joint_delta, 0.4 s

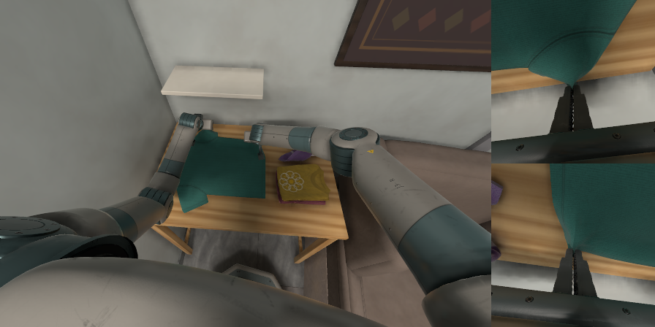R joints 71 -6 -113 54 -138 47 -99, 780 119 44, 60 10 -79, -17 98 0, 4. L joints 26 16 -2 77 9 -58 10, 799 406 67, 70 12 -70, -17 99 0, 3. Torso joints 827. Base. Head 14 54. Camera 127 20 762, 56 14 -81, 25 -97 0

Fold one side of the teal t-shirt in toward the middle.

R516528497588448538566499 L443506514628491465518499 B500500500 E501500
